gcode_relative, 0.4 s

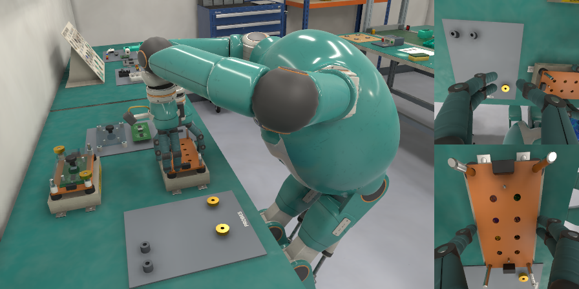R 409 -7 857, 0 0 -100, -100 -1 0, 103, tips 0 -61 146, 12 60 147, -12 60 147. L 459 195 951, 0 0 -100, 1 -100 0, 31, tips 0 25 146, 12 -23 147, -12 -24 147. Base. Camera 520 891 1347, -21 -86 -46, -96 26 -5

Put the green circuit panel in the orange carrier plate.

T1 G91 G1 X5.2 Y-14.7 Z45.8 A0.0 B0.0 C-1.0 S79.5
T1 M100 (thumb) 0.0 13.3 0.0
T1 M100 (index) 0.0 -12.4 0.1
T1 M100 (middle) 0.0 -12.4 0.1
T2 G91 G1 X0.0 Y0.0 Z0.0 A0.0 B0.0 C0.0 S31.8
